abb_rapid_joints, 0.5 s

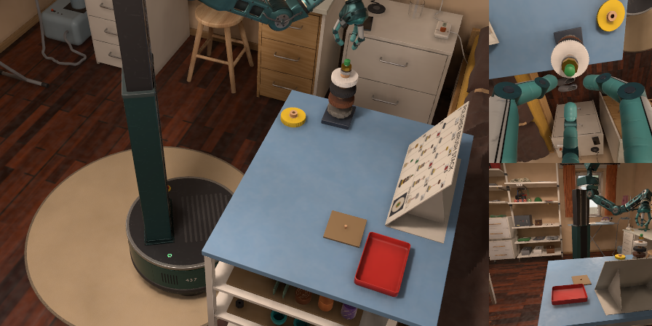R joints -8 54 71 -41 -109 -123, 632 8 354, 0 0 -100, -36 93 0, 40, tips 0 -28 153, 24 14 152, -25 14 152. Torso joints 763. Base. Camera 2 -1736 1545, 10 70 -70, 99 -14 1
MoveAbsJ [-8.1,54.1,71.2,-41.5,-108.8,-123.0], vmax, fine, tool0;
g_MoveTo 39.7;
Set_thumb [0.0,-28.2,152.7];
Set_index [24.1,13.9,152.2];
Set_middle [-24.6,14.2,152.5];
Set_torso [762.8];
Set_base [0.0,0.0,0.0];

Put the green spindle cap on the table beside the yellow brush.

MoveAbsJ [-7.2,49.9,77.1,-34.3,-101.4,-135.9], vmax, fine, tool0;
g_MoveTo 39.8;
Set_thumb [0.0,-28.0,152.0];
Set_index [24.6,13.7,152.3];
Set_middle [-24.3,13.8,152.9];
Set_base [-0.1,0.0,0.0];
